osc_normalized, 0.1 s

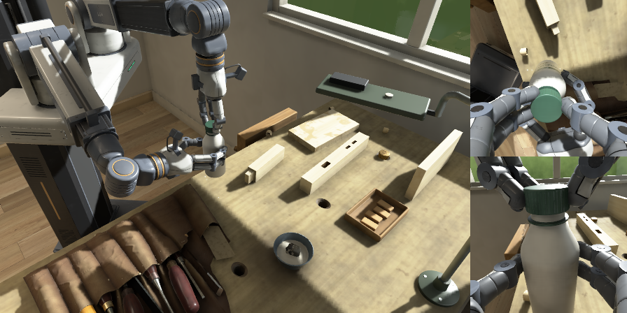R 496 -324 146, 69 70 -19, 71 -70 1, 46, tips 0 -30 145, 12 33 146, -12 33 146. L 501 -325 219, 0 0 -100, 44 -90 0, 22, tips 0 20 145, 12 -17 146, -12 -21 146. Camera 599 -995 680, -5 77 -64, 100 7 0

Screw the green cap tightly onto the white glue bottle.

[0.000, 0.000, 0.000, 0.000, 0.000, 0.000, 0.50, 0.000, 0.000, 0.000, 0.000, 0.000, 0.000, 0.000, 0.000, 0.000, -0.003, 0.000, -0.004, 0.000, 0.000, 0.000, 0.88, 0.000, 0.000, 0.000, 0.000, 0.000, 0.000, 0.000, 0.000, 0.000]
